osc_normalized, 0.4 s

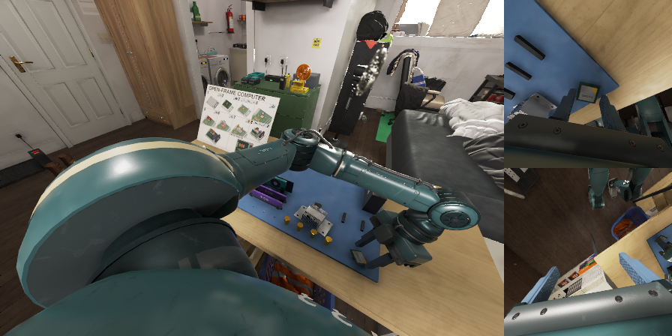R 329 -268 295, 1 1 -100, 0 100 1, 110. L 433 71 40, -27 18 -95, -54 -84 0, 44. Base. Head 57 40. Camera 75 71 498, 42 64 -64, 84 -54 0

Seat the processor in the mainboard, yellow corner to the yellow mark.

[0.000, 0.000, 0.000, 0.000, 0.000, 0.000, -1.00, -0.020, 0.013, -0.071, 0.000, 0.000, 0.000, 0.19, 0.000, 0.000, 0.000, 0.000, 0.000]
